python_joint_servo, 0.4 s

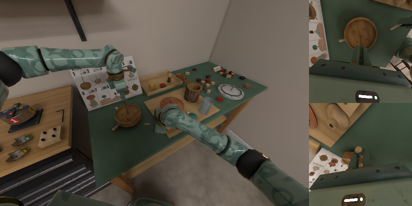R joints 54 10 -67 97 64 -86 -4, 470 88 71, 31 46 -83, -92 -10 -39, 12. L joints 111 43 -111 90 -108 95 -37, 531 260 188, 0 0 -100, -80 -61 0, 8. Torso joints 334. Base. Camera 148 15 554, 71 13 -70, 18 -98 0
right.servo_j([0.944, 0.179, -1.170, 1.700, 1.121, -1.507, -0.063])
right.gripper.move(0.012)
left.servo_j([1.943, 0.758, -1.930, 1.572, -1.888, 1.655, -0.652])
left.gripper.move(0.008)
torso.move(0.334)
base.move(0.000, 0.000, 0.000)

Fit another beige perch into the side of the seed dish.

right.servo_j([0.762, 0.047, -1.069, 1.534, 0.963, -1.312, 0.316])
right.gripper.move(0.000)
left.servo_j([1.939, 0.762, -1.931, 1.576, -1.888, 1.651, -0.649])
left.gripper.move(0.000)
